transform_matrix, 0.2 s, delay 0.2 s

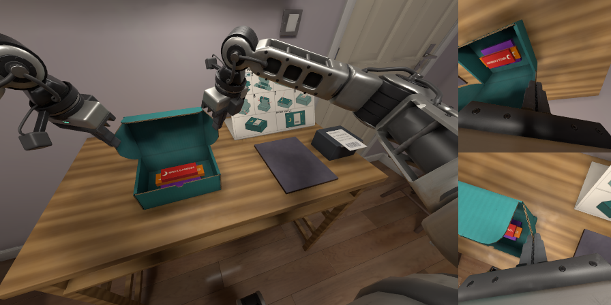R 520 -112 184, 30 18 -94, 52 -85 0, 2. L 518 161 184, 30 -17 -94, 51 86 1, 2. Base. Head -17 41. Camera 120 -25 434, 72 -22 -66, -29 -96 0
right matrix: 0.797 0.525 0.300 0.520 0.492 -0.851 0.182 -0.112 0.351 0.002 -0.936 0.184; gripper: 0.002
left matrix: -0.808 0.505 0.304 0.518 0.476 0.863 -0.170 0.161 -0.349 0.008 -0.937 0.184; gripper: 0.002
base: 0.000 0.000 0.000
head: -0.299 0.722

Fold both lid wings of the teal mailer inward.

right matrix: 0.879 0.041 0.475 0.514 0.036 -0.999 0.019 -0.098 0.475 0.001 -0.880 0.173; gripper: 0.000
left matrix: -0.876 0.024 0.481 0.512 0.021 1.000 -0.013 0.117 -0.482 -0.001 -0.876 0.174; gripper: 0.000
head: -0.297 0.722
